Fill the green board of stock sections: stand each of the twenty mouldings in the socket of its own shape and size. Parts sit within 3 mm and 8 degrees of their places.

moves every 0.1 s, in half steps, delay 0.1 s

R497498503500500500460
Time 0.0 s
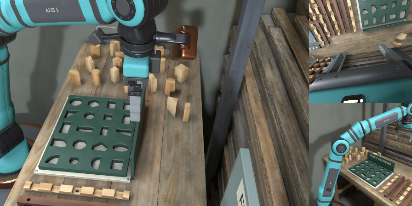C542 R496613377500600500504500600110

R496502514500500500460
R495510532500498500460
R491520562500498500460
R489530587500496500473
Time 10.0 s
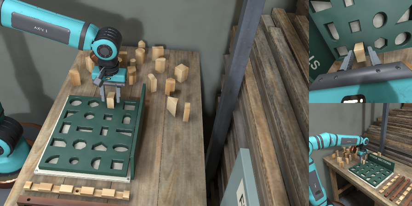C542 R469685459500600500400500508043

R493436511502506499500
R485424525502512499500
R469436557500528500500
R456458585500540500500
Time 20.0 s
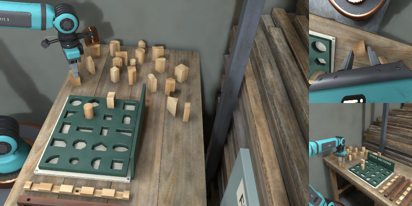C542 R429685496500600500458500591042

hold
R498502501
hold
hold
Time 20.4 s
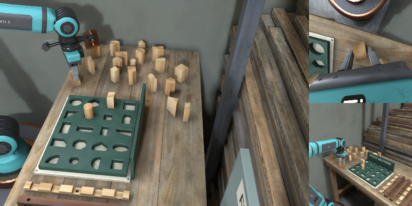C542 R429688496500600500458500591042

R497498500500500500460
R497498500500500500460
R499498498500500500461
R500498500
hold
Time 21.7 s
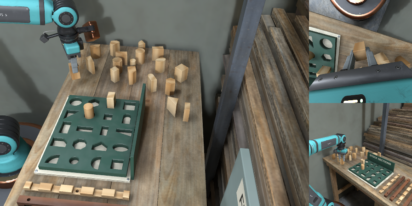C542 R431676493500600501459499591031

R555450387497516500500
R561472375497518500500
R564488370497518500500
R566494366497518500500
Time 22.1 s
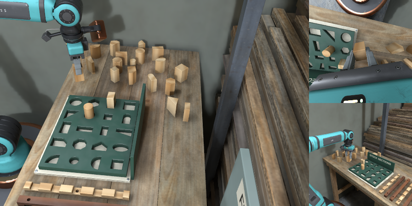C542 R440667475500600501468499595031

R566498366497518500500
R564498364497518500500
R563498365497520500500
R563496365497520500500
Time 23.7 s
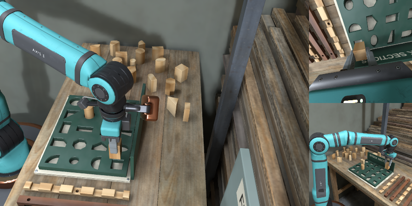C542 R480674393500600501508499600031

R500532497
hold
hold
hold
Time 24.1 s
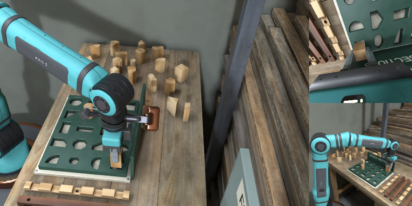C542 R480680392500600500508500600031

R500498503
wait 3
R498496504
hold
hold
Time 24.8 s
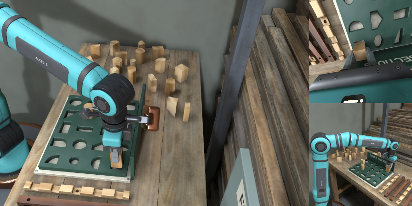C542 R480680392500600500508500600031

R500498503
hold
hold
R498498501
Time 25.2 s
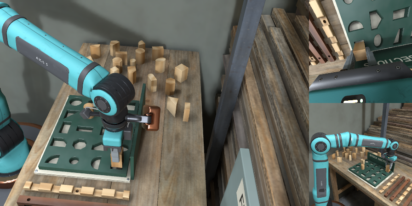C542 R481680392500600500508500600031

R496500501
R496504501
R497508503
R498510501
R498512501
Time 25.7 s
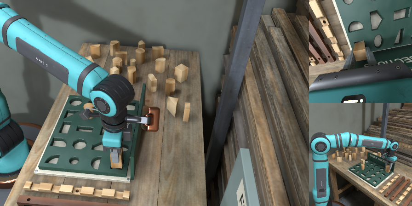C542 R480681392500600500508500600031

R498512501
R500512503
R500512503
R498512501
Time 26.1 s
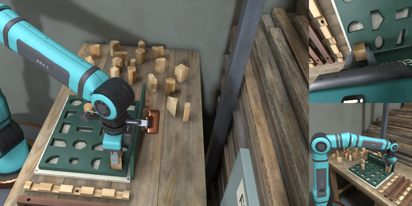C542 R480684392500600500508500600031

R498510501
hold
hold
R498498501
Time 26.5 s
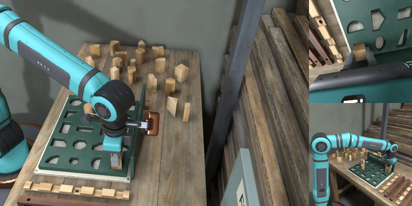C542 R480685392500600500508500600031

hold
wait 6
R498496501500500500510
R498498501500500500509
hold
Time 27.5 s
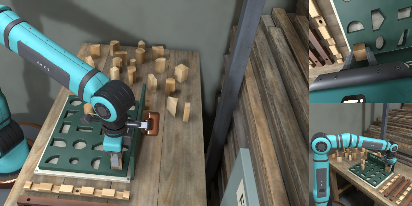C542 R480685392500600501508499600041

hold
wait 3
R500478503
R501456504
R504426507499502498500
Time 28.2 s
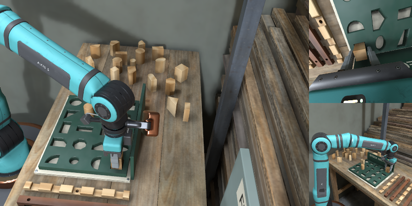C542 R480685392500600501508499600040

R508408516499506498500
R523406538497516497500
R541416562499526496500
R558444587498534494500
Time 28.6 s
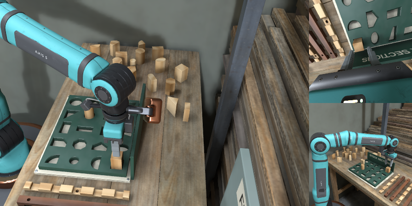C542 R482672394501600500511500599040

R568470602499540493500
R573490608498542491500
R575500610498544491500
R573504611498544491500
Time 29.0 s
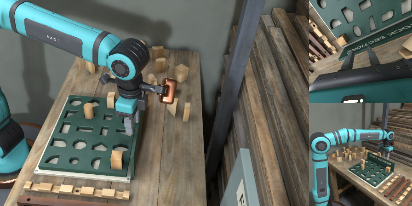C542 R493665409504600498532500595040

R573506611496544493500
R572506609496544493500
R573508608496544493500
R573508608498546494500
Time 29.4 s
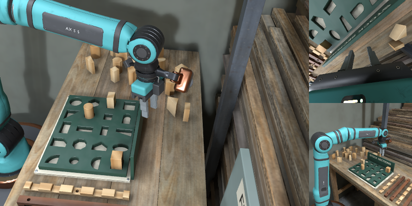C542 R505666427507600495555501584040

R573510608499544496500
R572516609499544498500
R568526605499542498500
R558540590500536500500
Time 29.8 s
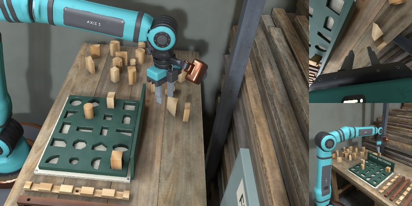C542 R518668445508599491574500567040

R546550568502528499500
R527550542502518499500
R513540523
R502524509
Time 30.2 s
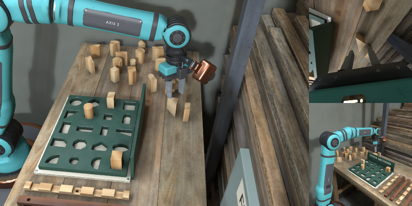C542 R527676457506599490585500552040

hold
hold
hold
hold
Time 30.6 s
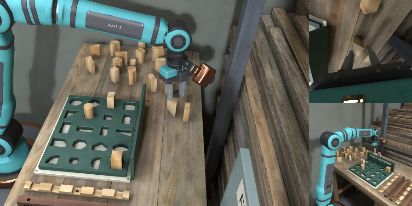C542 R527679458506599490586500551040

hold
hold
R499498498
R497498497
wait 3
R498516501500502500500
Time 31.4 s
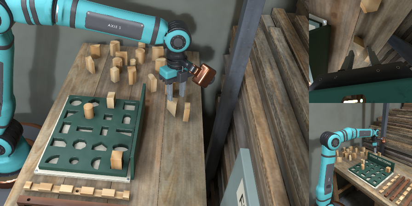C542 R527679458506599490586500551040

R498532501
R498542501
R498536501
R497526500
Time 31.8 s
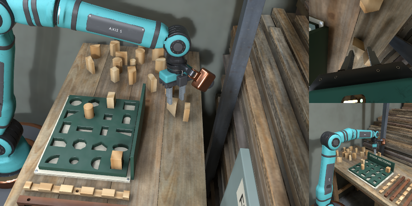C542 R527685458506599490586500550040

R497516500
hold
hold
hold
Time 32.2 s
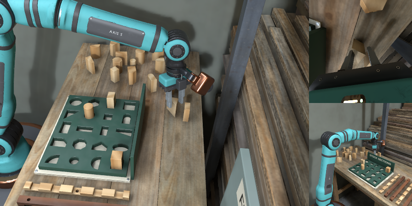C542 R527688458506599490586500550040

hold
R498498501500500500460
hold
hold
hold
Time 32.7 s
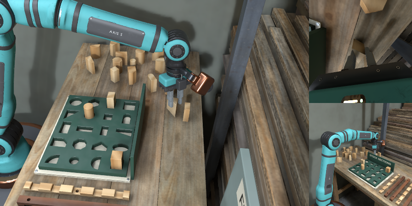C542 R527688458506599490586500550027

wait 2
R500478500
R497454500
R494420499500498500500
R486396499500494500500
R472382497500486500500
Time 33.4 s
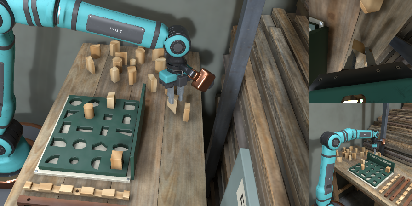C542 R527682458506599490586500550027

R454380494500476500500
R426394491500460500500
R399416487500448500500
R379448485500436500500
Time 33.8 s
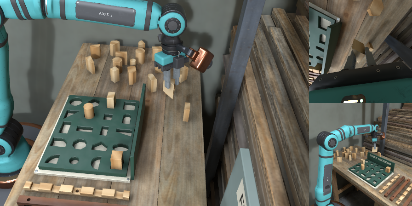C542 R521663457507599491580500560027

R368474484500432500500
R364492482500428500500
R361500482500428500500
R361502482500426500500
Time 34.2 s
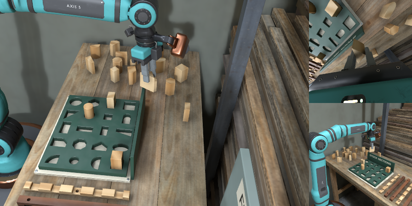C542 R500657455510599494552500586027

R360502483500426500500
R361500485501426502500
R360500483501426502500
R362500484501426502500
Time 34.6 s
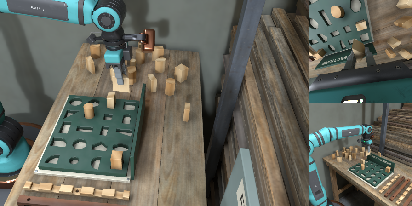C542 R478658452512599499511500599027

R361502482500426500500
R362508484500426500500
R365520484498428501500
R378546487498436501500
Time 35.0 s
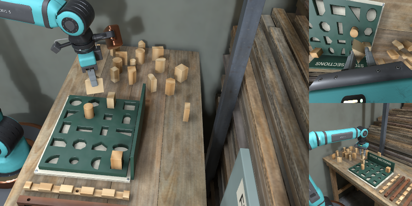C542 R455658450512599504469500595027

R396570487498446501500
R426588491501462502500
R454590494501476502500
R477576498
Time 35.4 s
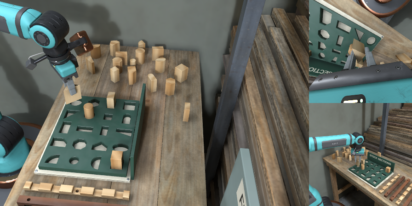C542 R437668448510599507439500580027

R490556498
R496530498
R499512498499500498500
hold
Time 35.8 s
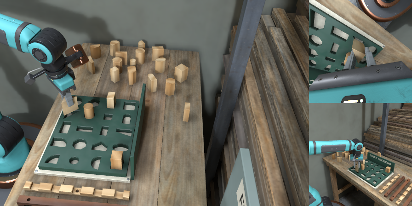C542 R434679447509599508436499577027

hold
hold
R498500501
R497502500
R497506500
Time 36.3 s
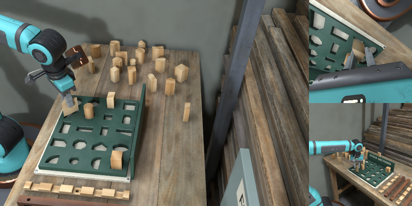C542 R434680447509599508436500577027

R497508500
R498510501
R498512501
R498512501
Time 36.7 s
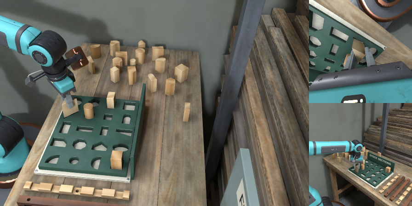C542 R434681447509599508436500577027

R497514500
R497514500
R497514500
R500510500
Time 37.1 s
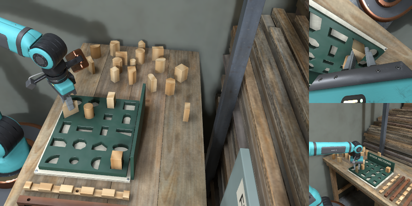C542 R434684447509599508436500577027

hold
hold
R497500500500498500500
hold
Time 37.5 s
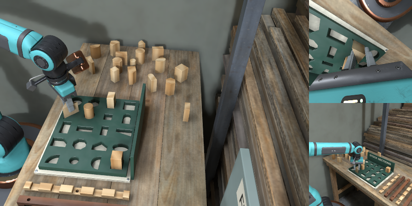C542 R434685447509599508436500577027

hold
R497500500500500500510
R500500500500500500509
hold
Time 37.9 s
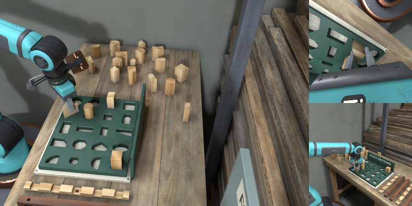C542 R434685447509599508435500576037

R500498500
hold
hold
R497478500
R500458503
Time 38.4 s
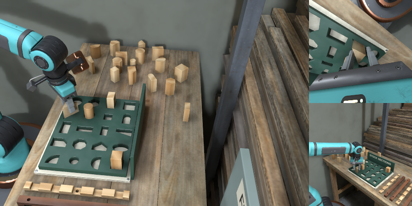C542 R434685447509599508435500576036

R507434512498500501500
R516424529
R533434556498498504500
R549454582497496505500
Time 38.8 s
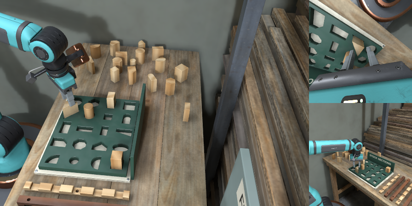C542 R435677449509599507435500576036

R560478601495494507500
R565494607494494508500
R566500612495494507500
R566506612495494507500
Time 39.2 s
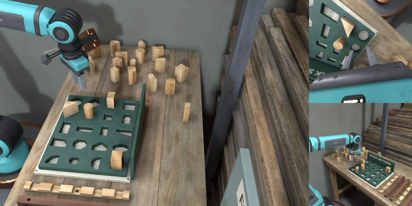C542 R444671463505600504433500574036

R566506614495496507500
R564508613495496507500
R566508614498496504500
R565514610498494501500
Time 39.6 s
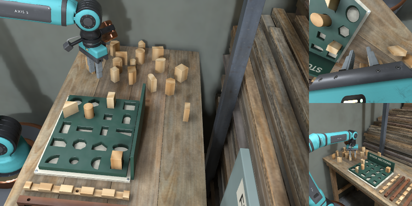C542 R455672482501600500431500573036

R558520600
R549528584502496499500
R533530559
R519530536503498500500
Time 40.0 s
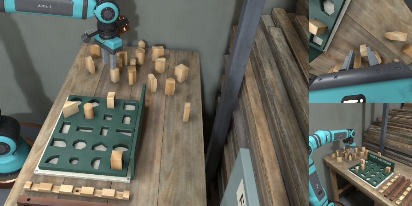C542 R465675498500600499429501571036

R508520516
hold
hold
hold
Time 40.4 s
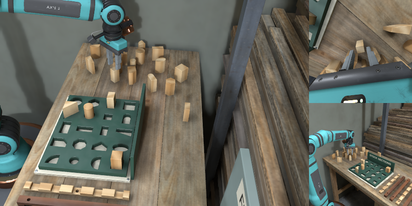C542 R468679503500600500429500570036

hold
R497516500
R497534500500502500500
R497542500
R499536498
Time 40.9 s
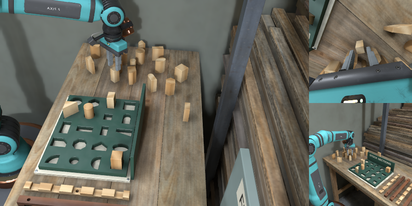C542 R468682503500600500429500570036

R499526498
R499516498
R499508498
hold
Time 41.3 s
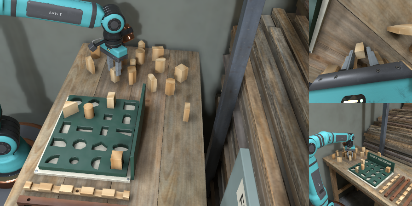C542 R468687503500600500429500571036

hold
hold
R497498500499500498464
hold
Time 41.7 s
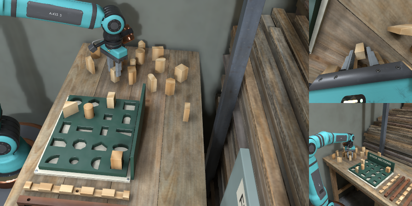C542 R468688503500600500429500571035

hold
hold
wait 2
R499478498
R499458496502502499500
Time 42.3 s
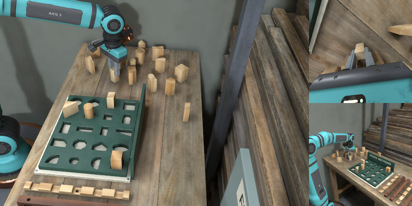C542 R468688503500600500429500571024

R498432476502510499500
R498422453502520499500
R496424420500532500500
R499436398500542500500
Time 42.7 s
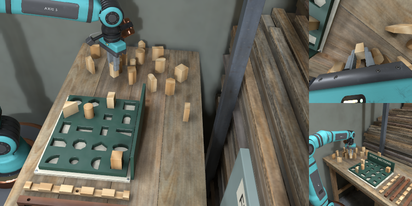C542 R468678499501600501434500575024

R499450379498548501500
R498458372498552501500
R499464366498554501500
R499468366497554500500
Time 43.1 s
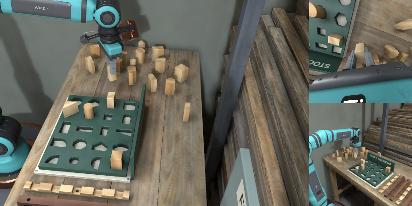C542 R468669479500600501457499590024

R499474366497554500500
R499482366497554500500
R498504372498552501500
R499532382498548501500
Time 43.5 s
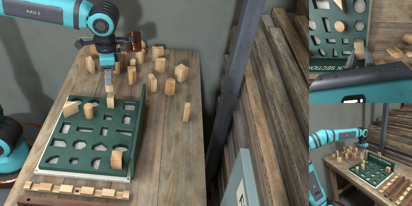C542 R468665458500600501487499599024

R499558410497536500500
R499574442497524500500
R498568473
R497554490
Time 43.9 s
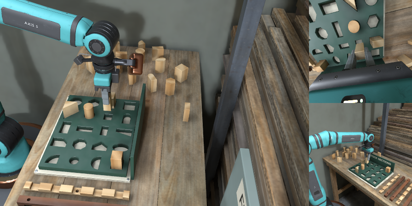C542 R468674443500600500507500600024

R499532498
hold
hold
hold
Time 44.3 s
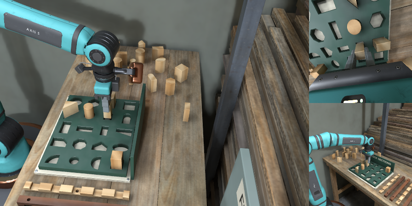C542 R468680443500600500508500600024

hold
R497498500
R497500500
R497504500500502500500
R497508500
R498510501
R498512501
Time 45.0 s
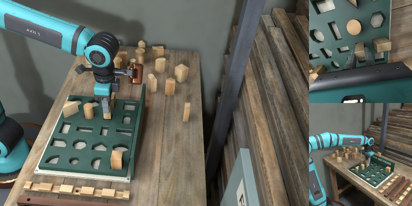C542 R468681442500600500508500600024

R498512501
R497514500
R497514500
R497512500
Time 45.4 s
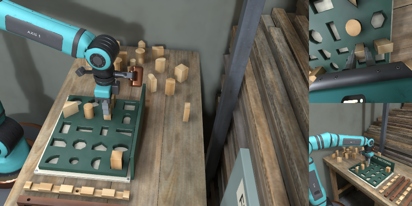C542 R468684442500600500509500600024

R498510501
hold
hold
hold
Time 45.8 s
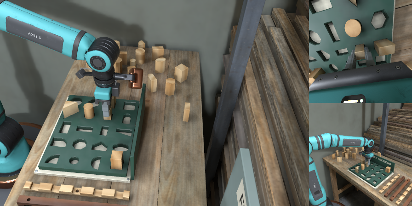C542 R468685442500600500509500600024

R498500501502500499510
hold
hold
hold
